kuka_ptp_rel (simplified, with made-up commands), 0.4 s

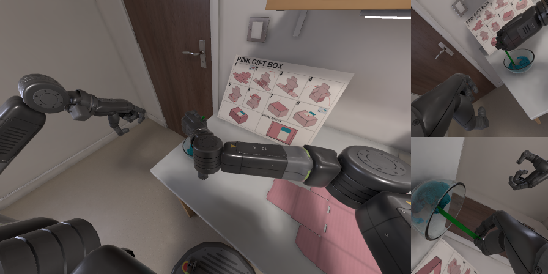R joints 90 -5 -91 100 6 -68 4, 500 229 938, 96 0 -29, 0 100 0, 0, tips 14 40 123, 22 51 125, 7 50 125, -10 43 56, -22 42 51. L joints 133 108 -99 124 93 -73 3, 369 432 953, 8 -2 -100, -96 26 -8, 22, tips 16 -21 107, 16 -73 108, 6 -44 74, -10 -40 66, -22 -39 59. Torso joints 187. Base. Head 24 38. Camera 149 39 1270, 61 32 -73, 40 -91 -6

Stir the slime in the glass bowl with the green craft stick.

R: PTP_REL {A1 0.16, A2 -3.56, A3 -0.64, A4 -0.42, A5 -0.29, A6 -3.05, A7 1.09}
R: GRIP(0.2)
L: PTP_REL {A1 0.07, A2 -0.04, A3 0.13, A4 0.04, A5 0.05, A6 -0.13, A7 0.08}
L: GRIP(22.0)
